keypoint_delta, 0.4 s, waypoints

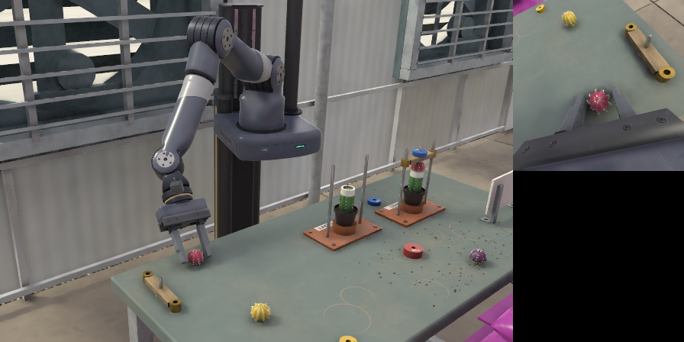R -120 623 1035, 34 72 -61, -87 -1 -49, 47. Camera 646, 1 38 93, 100 -3 0

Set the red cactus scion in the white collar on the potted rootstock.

R501499500495500499503500503
